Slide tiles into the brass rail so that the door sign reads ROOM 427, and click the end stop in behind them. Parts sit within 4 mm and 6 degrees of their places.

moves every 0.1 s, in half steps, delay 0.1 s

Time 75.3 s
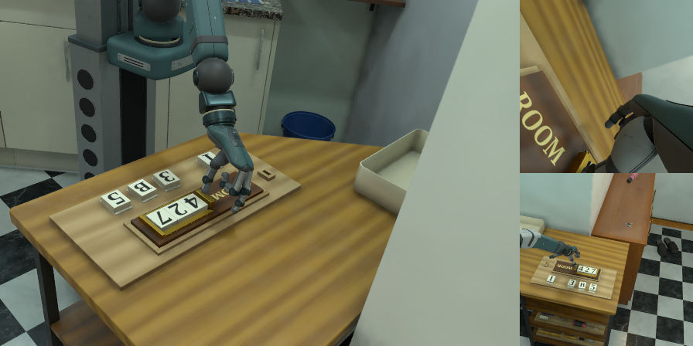C533 R499648451474591468575498434042t515508624i515586626m506544574e465544548

R467510529500504500500t500504500i500495500
R476518518t500504500i500495500
R487522509i500495500
R495520504t500503500i500495500
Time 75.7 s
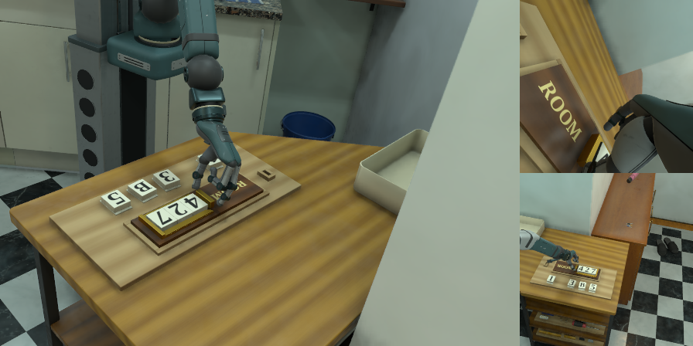C533 R495651455473591468574498433036t515511624i515580626m506544574e463542550

R498516501t501498500i500495500
R500512500t501498500i500495500
Ri500495500
Ri500495500
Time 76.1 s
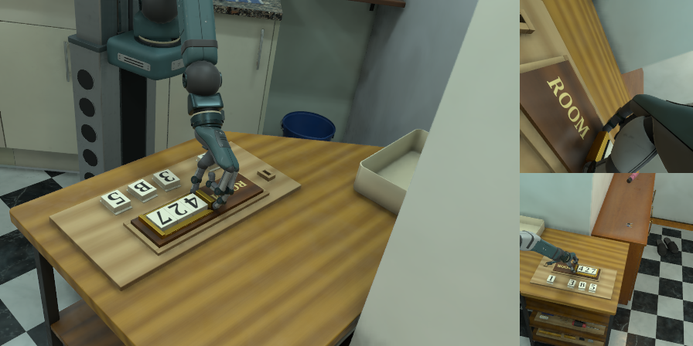C533 R494654455473591468574498433034t515510624i515574626m506544574e464543548

Ri500495500
Rt500506500i500495499
Rt500513499i501489497m500500498
R500496500t501520497i502482495m500500497
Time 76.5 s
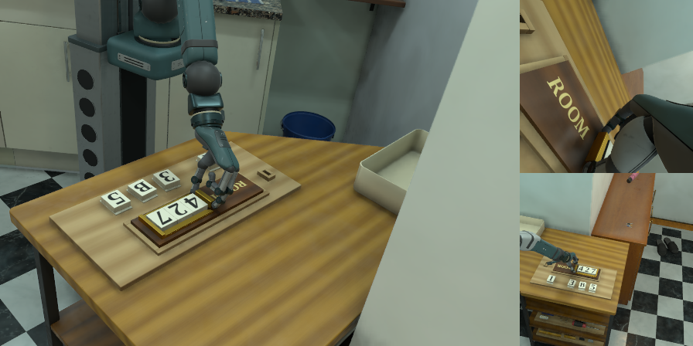C533 R494654455473591468574498433031t515512624i515571625m506544573e464543548

R500494500t501521497i502480494m500500497
Rt502522496i503478494m500500497
Rm500500497
Rm500500497
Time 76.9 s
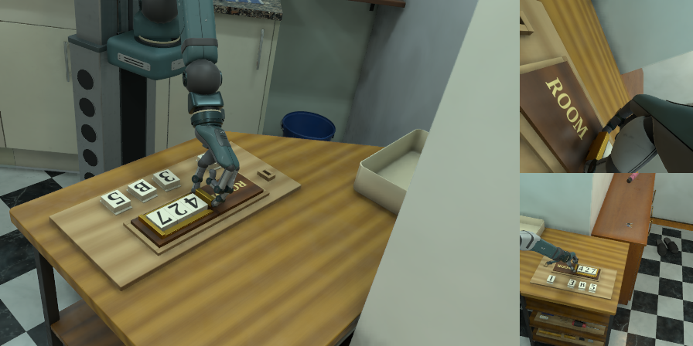C533 R494653455473591468574498433029t515513624i515571625m506544570e464543549

Rt501522497m500500497
hold
Rm500500497
Rt501518498i502483496
R500502500t500507500i500493499m500500499
R500504500t500499500i500501500m500500502
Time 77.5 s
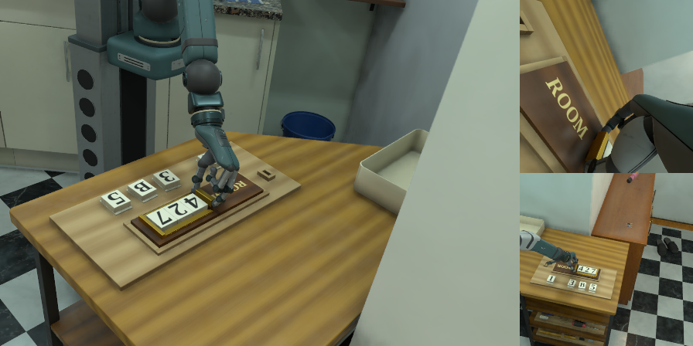C533 R494653455473591468574498433030t515513625i516571625m506544565e464543548

Rt500497500i500503500
Rt500495500i500505500
R500492500t500487500i500518500m500500504
R500482500t500491500i500516500m500500505
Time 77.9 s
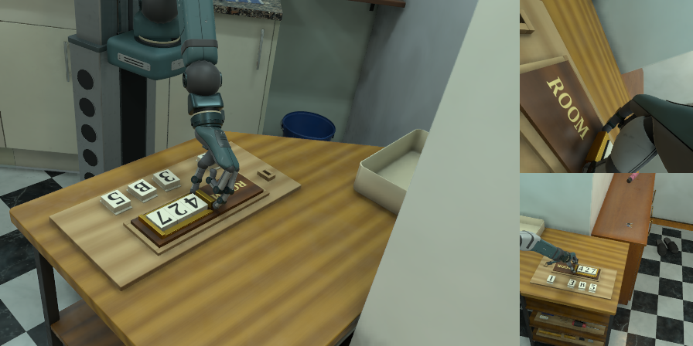C533 R494653455473591468574498433036t515509625i516576626m506544567e464543548

R499478496503506495500t500497500i500511500m500500505
R499478493508514491500m500500504
R501482483513522484500
R505488475513528481500t500502500
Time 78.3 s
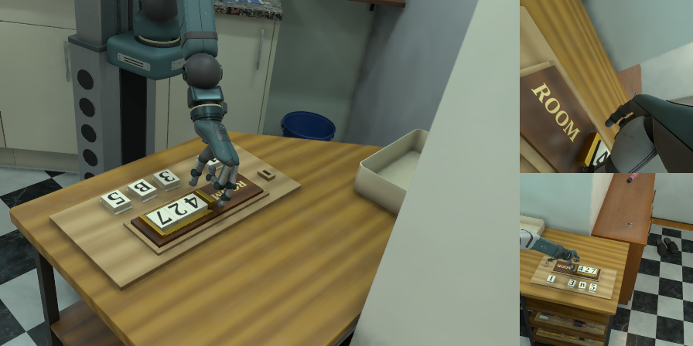C533 R494649454476593473569497428049t515503625i516590626m506544573e463541550

R504494468513530478500
R506498466513530478500
R504500468513530478500
R502502472513530481500
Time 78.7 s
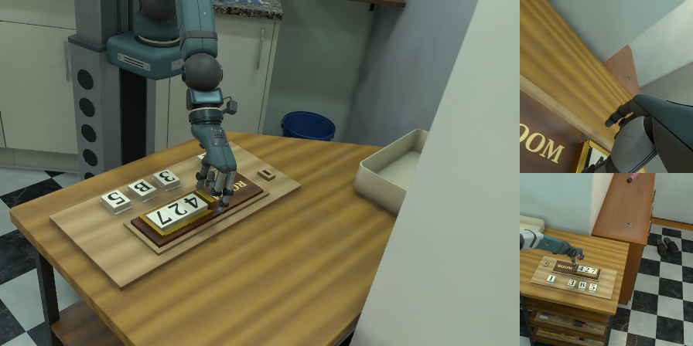C533 R496648448488599489549496413048t515504625i516590626m506544574e463546545

R500502479513528481500
R500504487511528482500
R500508494505518488500
R500512497
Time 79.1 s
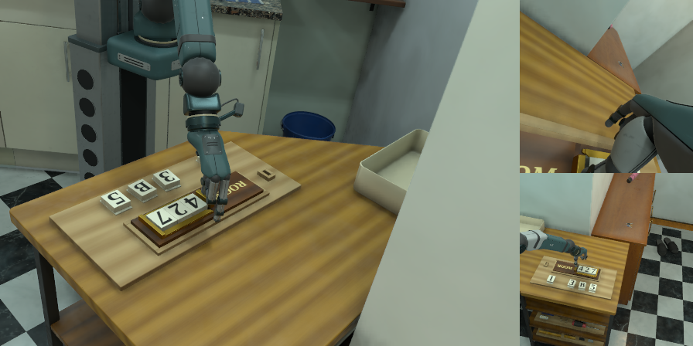C533 R496649445499600498532498405048t515504625i516590626m506544574e463548543

R500516500500500500500
R498524501
R498530501
R498538501
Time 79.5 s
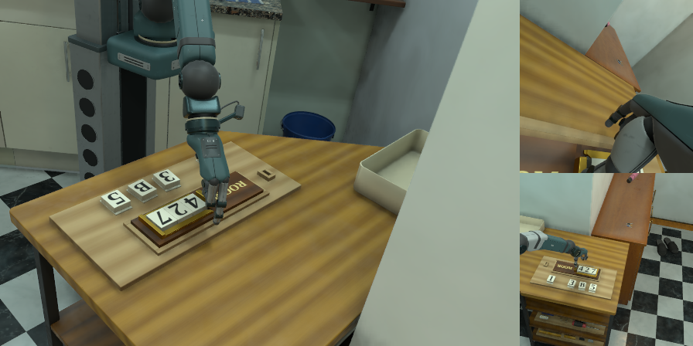C533 R497650444499600499531499405049t516503624i516590626m506544574e463549542

R500540503t499502500
R498542504
Rt499503500
R498540504
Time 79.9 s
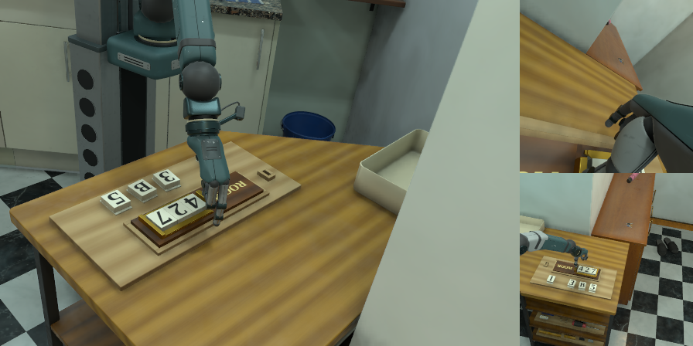C533 R497650444498600501531501405049t515503624i516590626m506544574e463550541

Rt500503501
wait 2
R497526503
R497514503t501504501
R498502501
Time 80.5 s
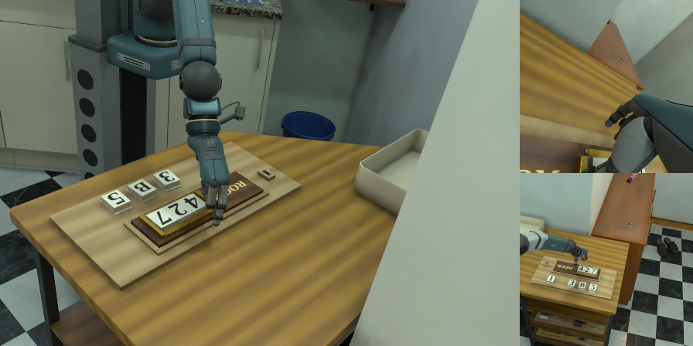C533 R497650445498600501531502405048t515504624i516590626m506544574e463550541

R498490501492498499500
R500488503490490503500t500502501
R501488507488480510500t500499500
R502494512487474516500t500498500
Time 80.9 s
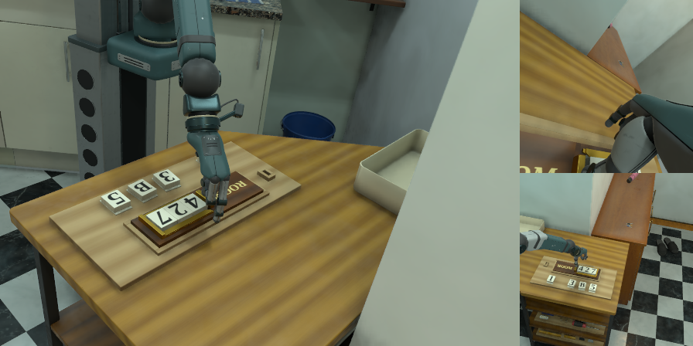C533 R496648445495600495538498407046t515506625i516590626m506544574e463548543

R500498516487472519500
R498500520486470520500
R500500521486470520500t500499500
R500502521487470522500
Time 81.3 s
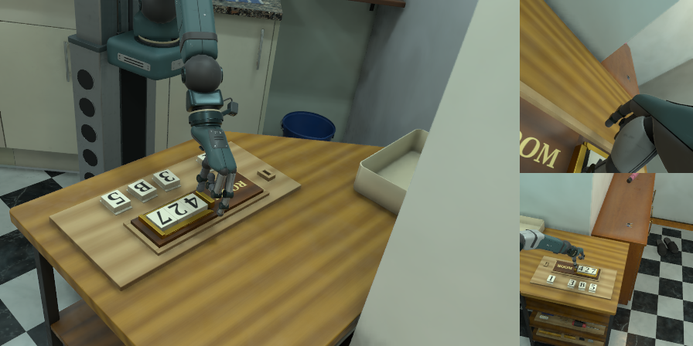C533 R496648449483597483557496418047t515505625i516590626m506544574e463545546

R498502520487472522500
R497504518487474519500
R499504517489476518500
R501502510493486511500
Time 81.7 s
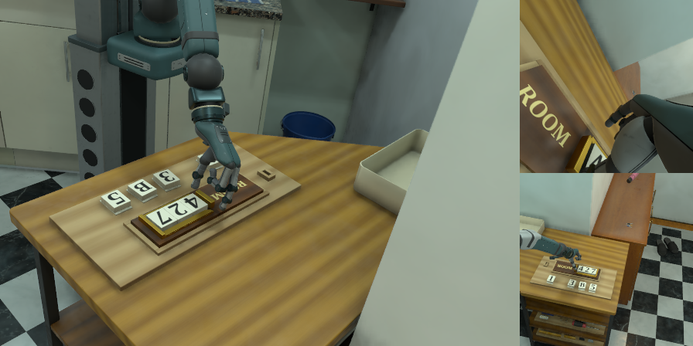C533 R495648452474592470572498431047t515505625i516590626m506544574e463542549

hold
hold
hold
R497500505500500500500t500503500i500497500
R495500512
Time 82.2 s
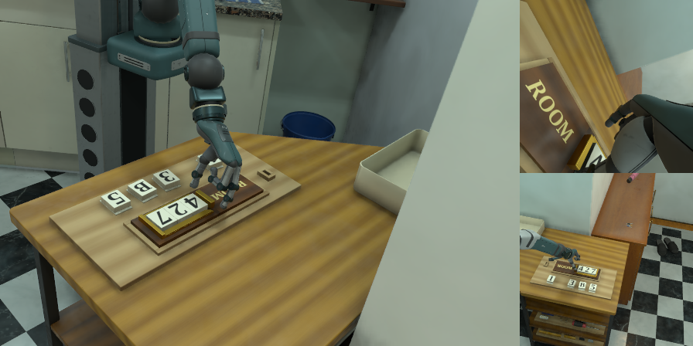C533 R495648452473591468574498433047t515505625i516590626m506544574e463542549

R495504512i500497500
R496510511t500502500i500497500
R497518508t500502500i500497500
R498522504t500502500i500496500
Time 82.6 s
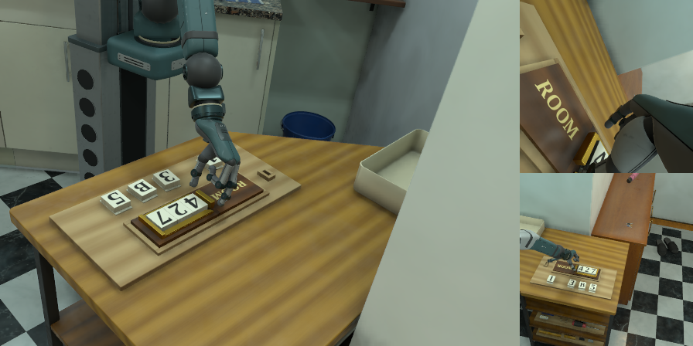C533 R494649455473591468574498433043t515507625i516586626m506544574e463541550

R498520501t500502500
R500514500t500502500i500496500
R500506500t500502500i500496500
Rt500502500i500496500
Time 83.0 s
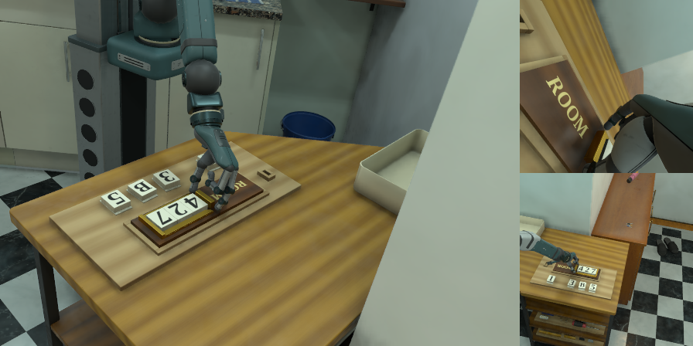C533 R494653455473591468574498433039t515509625i516582626m506544574e463543548

Rt500503500i500495500
Ri499495500
Rt500503500i499494500
Rt500504500i500494500
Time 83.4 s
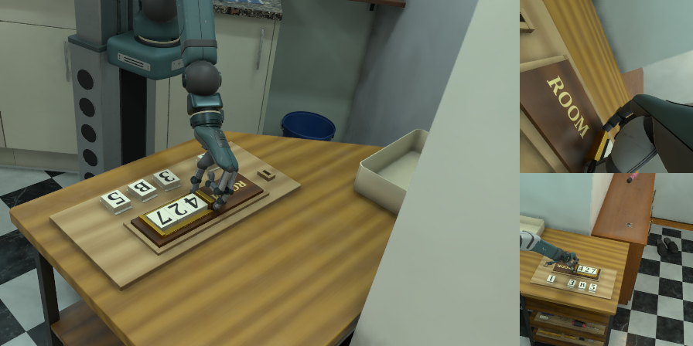C533 R494653455473591468574498433033t515512625i515576626m506544574e464543548

R500498500t500499500i500493500
R500494500t500504499i500494499
Rt500513498i501487497m500500498
Rt501521496i503480494m500500497
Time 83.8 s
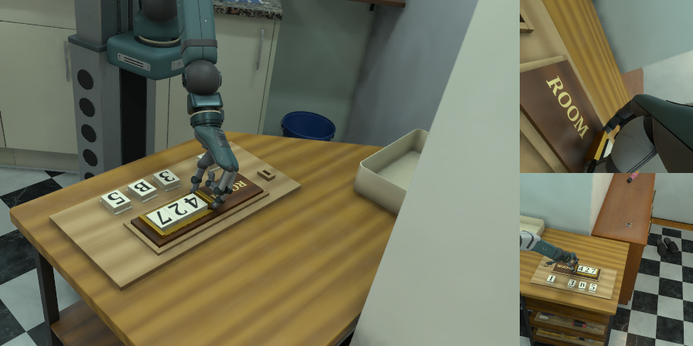C533 R494653455473591468574498433031t515513625i515573626m507544574e464543548

Rt501522496i503479494m500500497
Rt501523496i503477494m500500497
Rm500500497
Rm500500497
Rt501517498i502483496
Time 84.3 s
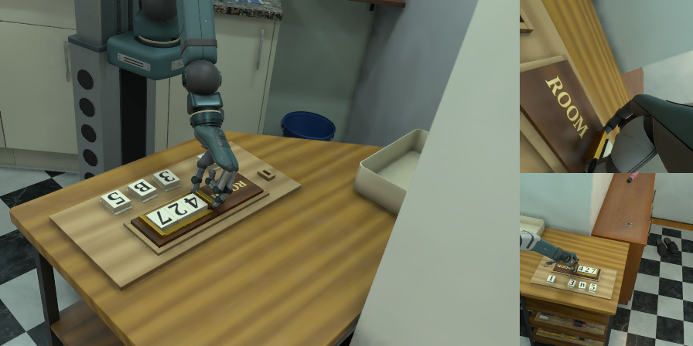C533 R494653455473591468574498432029t515514624i516572626m507544568e463543548

R500498500t500506500i500494499m500500501
R500500500t500499500i500501500m500500502
Rt500497500i500503500
R498496501t500496500i500505500
R498482501497500500500t500485499i500520499m500500502
R500464503493500498500t500488499i500517499m500500503
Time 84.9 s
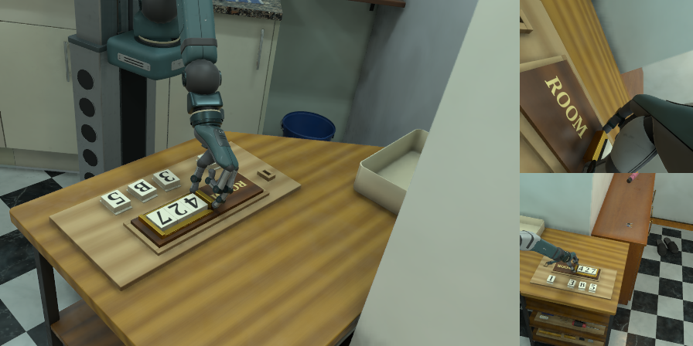C533 R494652455473591468574498433036t516510625i515576626m507544570e463543549

R498446510488502495500t500495500i500511500m500500504
R496434517484504490500t500502500i500502500
R489438530484508485500
R483446541483512480500
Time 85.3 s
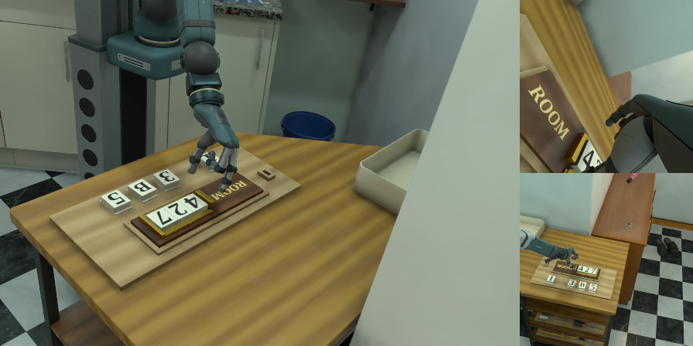C533 R493639458479589459571485431050t515503624i515591626m507544574e460534558

R481452548483514477500
R481452548482512476500
R482458544485510479500
R484466537489510481500
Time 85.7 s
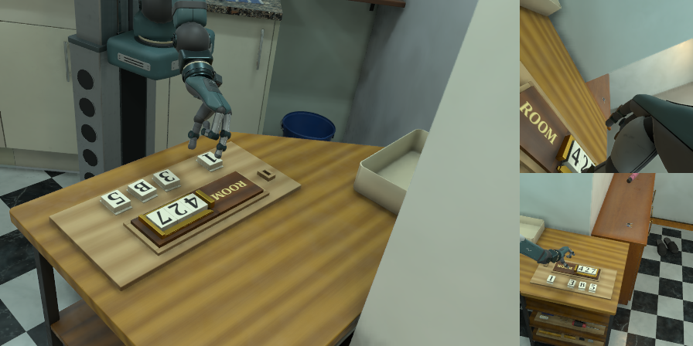C533 R490629468489586450561466429049t516503624i515591626m507544574e456527569

R488476526491506487500
R491484518494504490500
R495492510
hold
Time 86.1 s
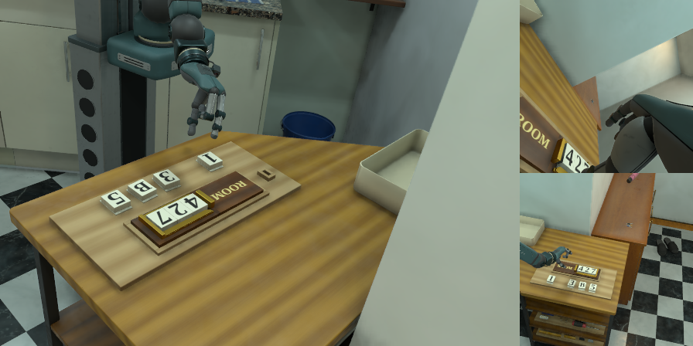C533 R488625472494584446555457428049t516503624i515591626m507544574e454525574

hold
hold
hold
hold
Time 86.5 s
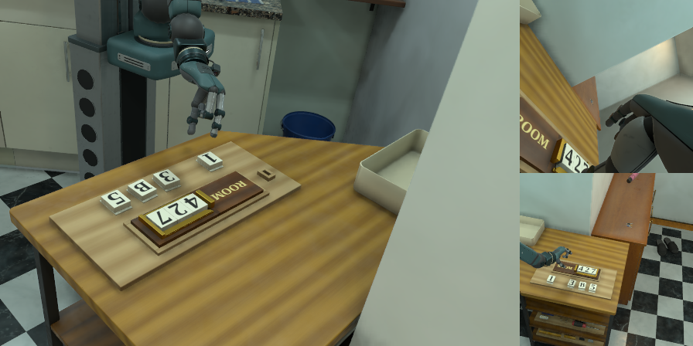C533 R488625472494584446555458428049t516503624i515591626m507544574e454525574

hold
hold
hold
hold
